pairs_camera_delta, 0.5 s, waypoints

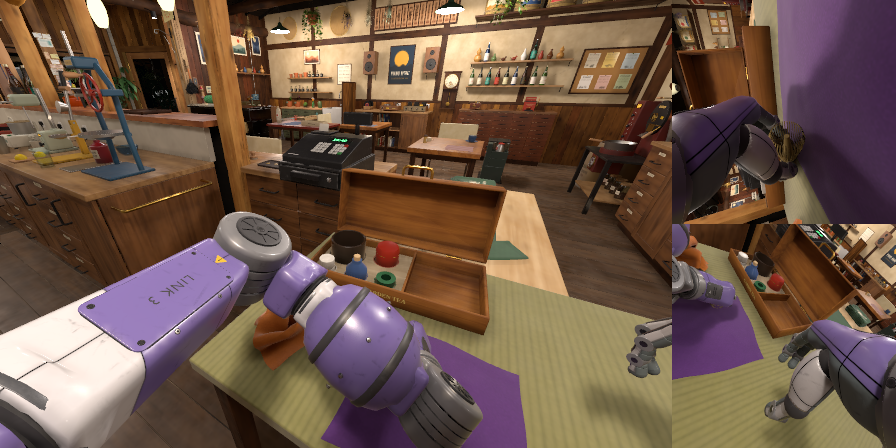R 368 181 268, 0 88 47, -20 -46 87, 57, tips 15 10 124, 24 83 126, 6 83 125, -10 40 66. L 91 237 510, -55 22 81, -74 31 -59, 18, tips 15 -30 125, 24 -64 126, 6 -63 126, -10 -40 66. Base. Head 29 28. Camera 467, 0 -89 -46

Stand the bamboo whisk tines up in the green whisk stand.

R: position x=-1 y=+0 z=+0 rotation rx=-0.1 ry=-0.9 rz=-0.3 grip=+1 thumb thumb_x=+0 thumb_y=+0 thumb_z=+0 index index_x=+0 index_y=+0 index_z=+0 middle middle_x=+0 middle_y=+0 middle_z=+0 ring ring_x=+0 ring_y=+0 ring_z=+0 | L: position x=+0 y=-27 z=-14 rotation rx=-3.8 ry=+1.2 rz=-4.5 grip=-17 thumb thumb_x=+1 thumb_y=-12 thumb_z=-4 index index_x=-1 index_y=+7 index_z=-2 middle middle_x=+0 middle_y=+6 middle_z=-3 ring ring_x=+0 ring_y=+0 ring_z=-5 | base forward=+1 left=+0 turn_left=+0.0
